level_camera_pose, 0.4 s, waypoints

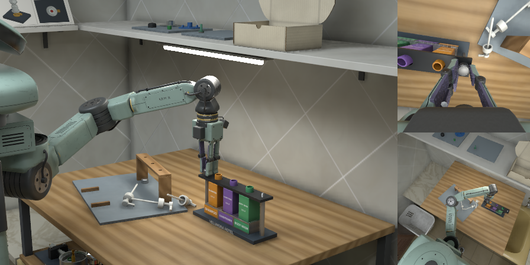R 26 555 1759, 0 100 0, -71 0 71, 24. Base. Camera 704, 0 24 97, 100 0 0
R507639690500600500429500571024 B500500500

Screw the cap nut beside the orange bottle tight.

R507639690500600500500500600014
